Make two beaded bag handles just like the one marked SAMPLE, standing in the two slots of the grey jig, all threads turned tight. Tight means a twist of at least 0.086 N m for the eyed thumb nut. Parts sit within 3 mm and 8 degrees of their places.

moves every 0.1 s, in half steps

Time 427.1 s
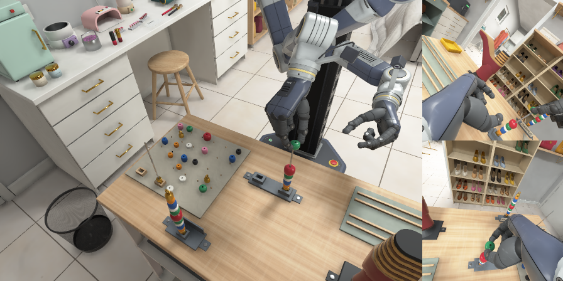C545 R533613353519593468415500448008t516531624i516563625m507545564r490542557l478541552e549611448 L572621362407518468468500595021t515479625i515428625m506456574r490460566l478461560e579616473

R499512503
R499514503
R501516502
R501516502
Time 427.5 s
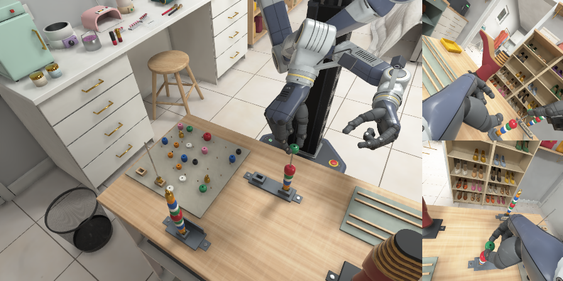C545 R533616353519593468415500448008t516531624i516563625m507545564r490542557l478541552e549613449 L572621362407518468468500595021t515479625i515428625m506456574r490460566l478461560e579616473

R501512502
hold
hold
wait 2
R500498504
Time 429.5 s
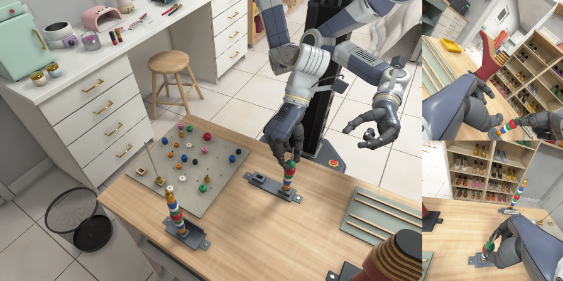C545 R533630353519593468415500448010t515530624i515564626m507545564r490542557l478541552e547618455 L572621362407518468468500595021t515479625i515428625m506456574r490460566l478461560e579616473

Rt500497500i500503500
Rt500496500i500504500
Rt500494500i500506500m500501503r500499504l500499503
Rm500501504l500499504
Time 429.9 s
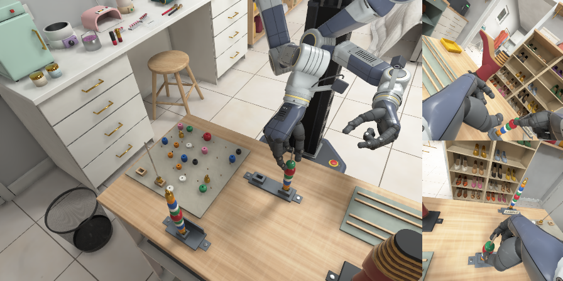C545 R533629353519593468415500448018t515524624i515570626m507545566r490541559l478540554e547618455 L572621362407518468468500595021t515479625i515428625m506456574r490460566l478461560e579616473

Rm499500506l500499502
Rm499499505r500500502l500500502
Rr500500502
Rm500500502
Rm500500502r500500502l501500502
Rr500500502
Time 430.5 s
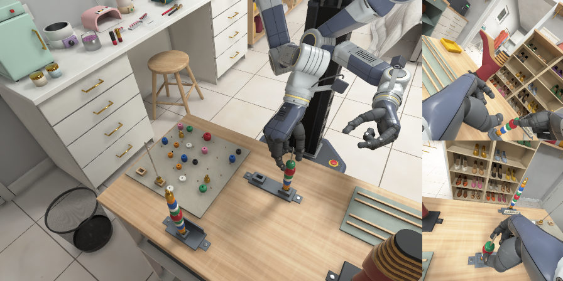C545 R533629353519593468415500448020t515523624i515572626m506544572r490541563l478540558e547618454 L572621362407518468468500595021t515479625i515428625m506456574r490460566l478461560e579616473

Rr500500502
Rm500500501l500500501
Rt500496501i499505501r500499501
Rt500486502i499516502r500499501l500499501
Rt500475501i500525500m500500501
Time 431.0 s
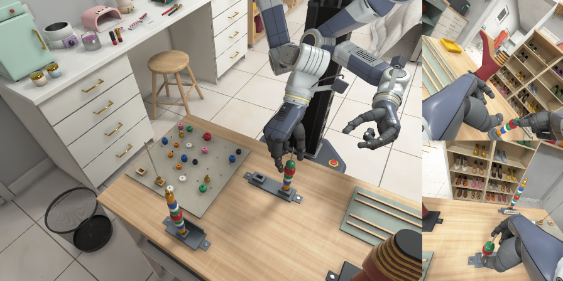C545 R533629353519593468415500448035t515514626i514583628m506544574r490540565l478539559e547618454 L572621362407518468468500595021t515479625i515428625m506456574r490460566l478461560e579616473

Rt500472498i501524498r500500501
Rt500479496i501518496l501500500
Rt500489497
hold
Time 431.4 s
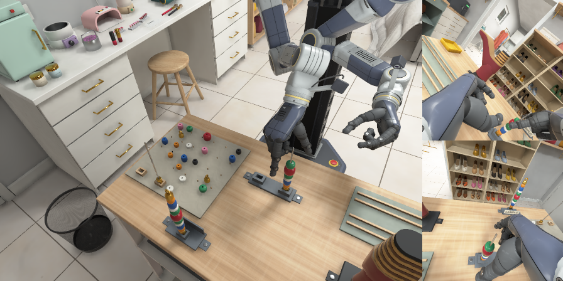C545 R533629353519593468415500448071t515488623i515605624m506544574r490540566l479539559e547618454 L572621362407518468468500595021t515479625i515428625m506456574r490460566l478461560e579616473

hold
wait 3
R489492520t500506502i500498501
R476484538500498500500t500515501i499489501
R460486551500492500500t500515500i499488501
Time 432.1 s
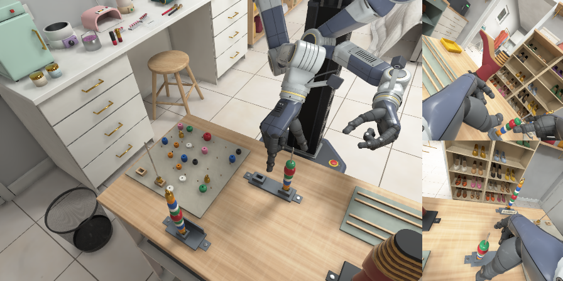C545 R530628357519593468415500447063t515494625i515600625m506544574r490540566l479539559e546620457 L572621362407518468468500595021t515479625i515428625m506456574r490460566l478461560e579616473

R447494556500484500500t500510498i500488497
R438506553501476502500t500507493i500488489
R432516549502468504500t501511487i501487483
R430520546502466504500t501510485i501489486
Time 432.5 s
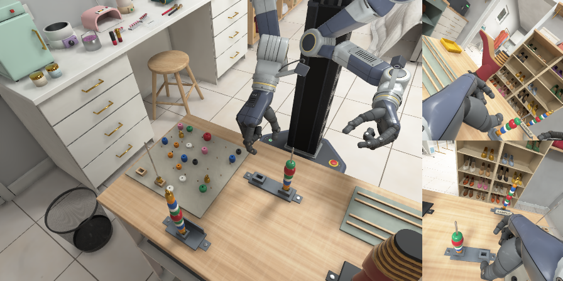C545 R517629369523593473426499433038t515510618i515581614m506544574r490540566l479539559e539626464 L572621362407518468468500595021t515479625i515428625m506456574r490460566l478461560e579616473

R431520543501466502500t501511489i501490493
R431520543501466502500t500504497i500501500e473508513
R432518545502466504500t500504498i500499499m500500498r500500498l500500499e475504508
R432520545502464504500t500503499i500497500m500499500r500499500l500500501
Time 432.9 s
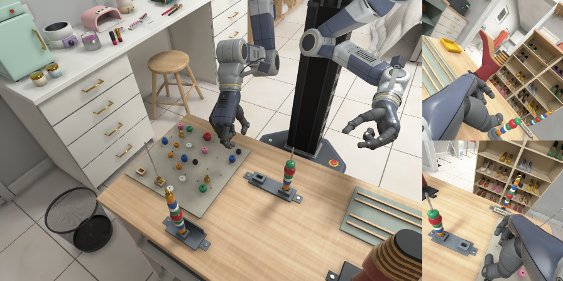C545 R501634378528594480446498416026t516519608i516576608m506544574r490540566l479539559e533628468 L572621362407518468468500595021t515479625i515428625m506456574r490460566l478461560e579616473

R432522545502464504500t500501498r500500501l500500501
R432520545502466504500i500499500m500500501r500500501
R432518545502466504500t500503499i500497499m500500498r500501498l500500498
R432520545502466504500t500499500i500499499m500501500r500500499l500500499
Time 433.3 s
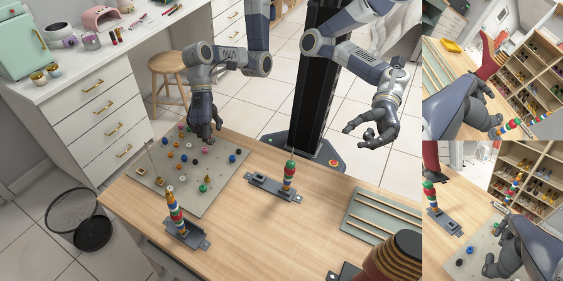C545 R486639388529595489470498405022t516521606i517572608m506543574r490540566l479539560e525627466 L572621362407518468468500595021t515479625i515428625m506456574r490460566l478461560e579616473

R431520543502466504500t500501500i500496499m500500499r500500499l500500499
R433520542502466504500t501501500i500501500m500500501r500500501l500500501
R434520544502466504500i500499500l501500500
R436526543502466504500i500502501l501500501
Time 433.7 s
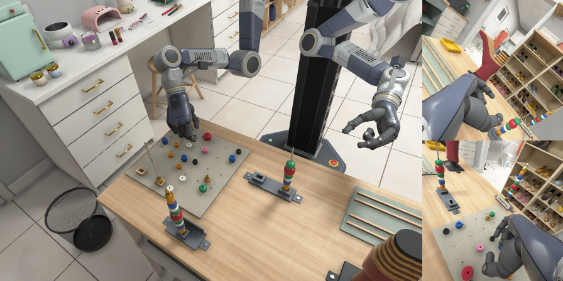C545 R470644398529596498496499400019t517522606i517570607m506543574r490540566l478539559e513623463 L572621362407518468468500595021t515479625i515428625m506456574r490460566l478461560e579616473

R442530539502470504500
R464536523501482502500
R489536509501492502500
R501522502
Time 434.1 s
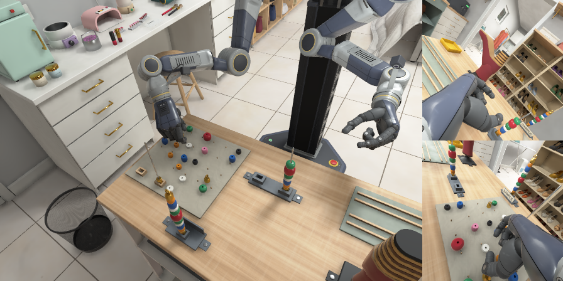C545 R461651403528596503512500401020t517523606i517571608m506543574r490540566l479539560e506621463 L572621362407518468468500595021t515479625i515428625m506456574r490460566l478461560e579616474

hold
hold
hold
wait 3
R504498500
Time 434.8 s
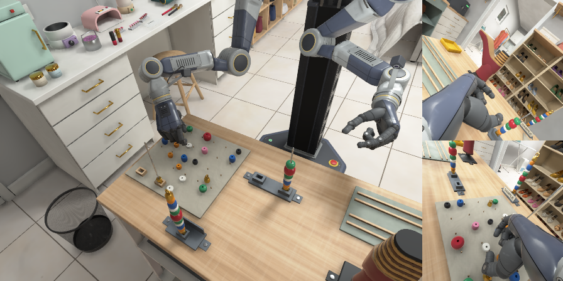C545 R461652403527596503512500401020t517523606i517571608m506543574r490540566l479539560e506621463 L572621362407518468468500595021t515479625i515428625m506456574r490460566l478461560e579616474

hold
hold
hold
R504510498
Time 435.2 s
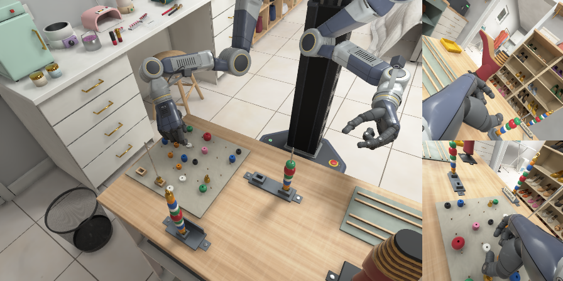C545 R462653403527596503512500401020t517523606i517571608m506543574r490540566l479539560e506621463 L572621362407518468468500595021t515479625i515428625m506456574r490460566l478461560e579616474

R509524496
R512532497
R510532498
R506528500
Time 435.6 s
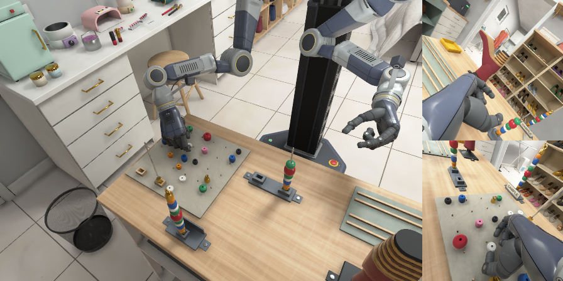C545 R464660402527596503512500401020t517523606i517571608m506543574r490540566l479539560e508622465 L572621362407518468468500595021t515479625i515428625m506456574r490460566l478461560e579616474

R503522501
hold
hold
Rt500504501i500496500
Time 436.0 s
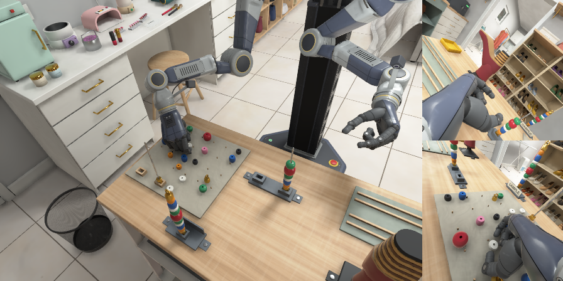C545 R464662402527596503512500401019t517523606i517571608m506543574r490540566l479539560e508623465 L572621362407518468468500595021t515479625i515428625m506456574r490460566l478461560e579616474

R503500501i500495500
Rt500504500i500495500
Rt500503500i500495500
Ri500495500
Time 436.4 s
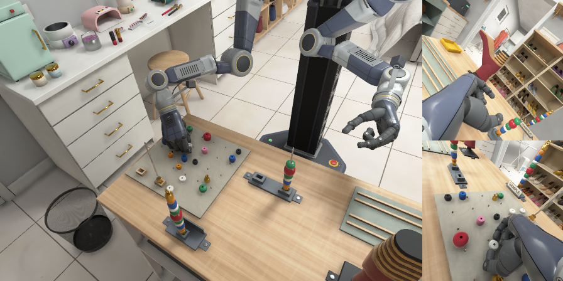C545 R464662402527596503512500401011t517528607i517565608m506543574r490540566l479539560e508623465 L572621362407518468468500595021t515479625i515428625m506456574r490460566l478461560e579616474

Rt501502500i501495500
Rt501503500i501495500
Rt500503500i501494500
Rt500503500i501494500
